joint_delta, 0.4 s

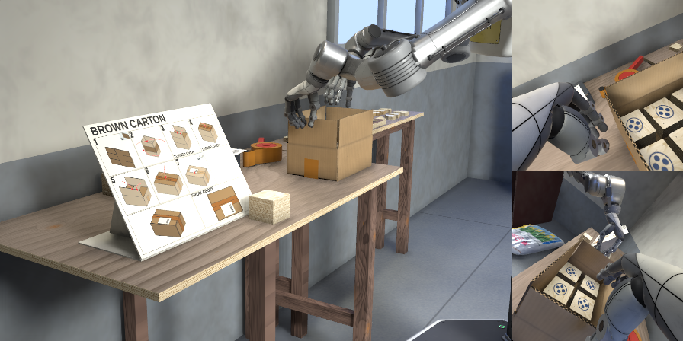R joints -16 59 8 124 91 -59 -41, 431 -398 205, 11 17 -98, 55 81 20, 104, tips 9 -10 133, 25 112 135, 6 112 135, -11 113 131. L joints 55 18 -74 97 33 -57 64, 572 -162 179, -15 -21 -97, -83 56 1, 8, tips 16 -35 134, 25 -60 136, 6 -58 136, -11 -65 131. Torso joints 844. Base. Camera 735 1703 485, -1 -97 -24, -100 1 0

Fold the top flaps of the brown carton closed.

R504495491498492503500500t500500500i500499500m500500500r500500500 L498498499499496500501492t502492500i500506499m500503499r500508500 B500500500
